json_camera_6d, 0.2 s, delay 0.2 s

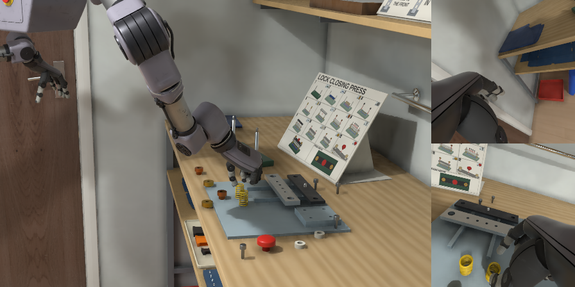R 74 100 1559, -5 82 57, 100 4 2, 18, tips 15 23 125, 23 70 126, 5 44 74, -11 40 67, -27 38 60. L -567 -161 2091, -1 96 27, -61 21 -76, 96, tips 15 12 123, 26 -105 124, 5 -106 125, -16 -106 122, -40 -102 103. Base. Camera 589, 1 -96 -27
{"right": {"position": [0.074, 0.100, 1.559], "rotation": [0.012, -0.574, 0.818, 0.999, 0.044, 0.016], "gripper": 0.018, "thumb": [0.015, 0.023, 0.125], "index": [0.023, 0.070, 0.126], "middle": [0.005, 0.044, 0.074], "ring": [-0.011, 0.040, 0.067], "little": [-0.027, 0.038, 0.060]}, "left": {"position": [-0.567, -0.161, 2.091], "rotation": [0.792, 0.175, -0.586, -0.611, 0.207, -0.764], "gripper": 0.096, "thumb": [0.015, 0.012, 0.123], "index": [0.026, -0.105, 0.124], "middle": [0.005, -0.106, 0.125], "ring": [-0.016, -0.106, 0.122], "little": [-0.040, -0.102, 0.103]}, "base": [0.000, 0.000, 0.000]}

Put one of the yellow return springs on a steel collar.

{"right": {"position": [0.075, 0.108, 1.562], "rotation": [0.016, -0.573, 0.819, 0.999, 0.041, 0.009], "gripper": 0.018, "thumb": [0.015, 0.023, 0.125], "index": [0.022, 0.070, 0.126], "middle": [0.005, 0.043, 0.075], "ring": [-0.011, 0.040, 0.067], "little": [-0.027, 0.038, 0.060]}, "left": {"position": [-0.567, -0.161, 2.091], "rotation": [0.792, 0.175, -0.585, -0.611, 0.207, -0.764], "gripper": 0.096, "thumb": [0.015, 0.012, 0.123], "index": [0.026, -0.105, 0.124], "middle": [0.005, -0.106, 0.125], "ring": [-0.016, -0.106, 0.122], "little": [-0.040, -0.102, 0.103]}, "base": [0.000, 0.000, 0.000]}
